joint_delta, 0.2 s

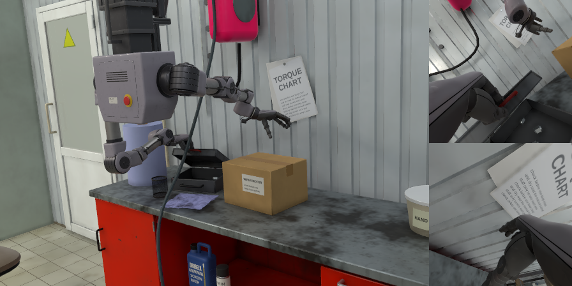R joints 75 -15 7 112 63 -130, 760 -165 302, 7 -60 -80, 90 -31 32, 96, tips 15 -12 123, 26 105 124, 5 106 125, -16 106 122, -40 102 103. L joints -8 -5 116 10 -38 -16, 518 222 218, 55 -7 -83, -82 12 -56, 0, tips 15 -40 124, 21 -51 126, 5 -47 124, -12 -43 56, -28 -39 51. Torso joints 651. Base. Camera -1123 -1322 680, 75 63 -19, 63 -77 -7

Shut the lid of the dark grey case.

R501500497499499502500 L451508472572574435500t501489497i499508497m500502499r500501501l500500500 B500500500
